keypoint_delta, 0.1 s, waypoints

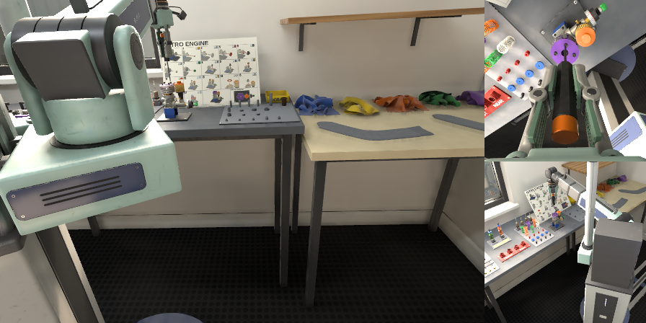R -276 72 1066, 0 100 0, 77 0 -64, 17. Base. Camera 1161, -2 44 90, 100 5 0

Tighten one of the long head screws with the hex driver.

R501499499508501480490501521 B500500500
